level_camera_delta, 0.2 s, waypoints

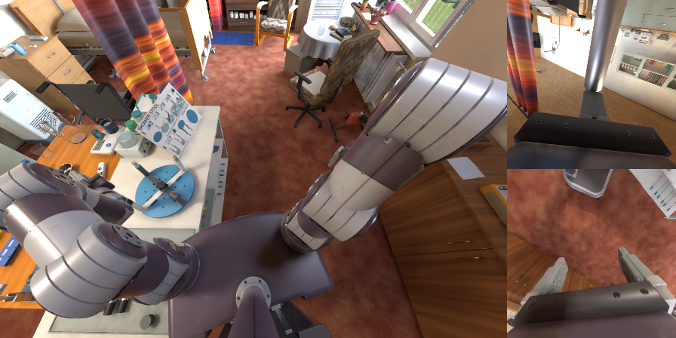R 328 534 302, 0 100 -1, -74 0 67, 94. L -603 504 269, -83 -5 56, -56 0 -83, 0. Base. Camera 929, 0 86 50, 100 0 0

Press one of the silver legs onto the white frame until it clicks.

R497499501500500500500 L501524499497500496500 B500500500
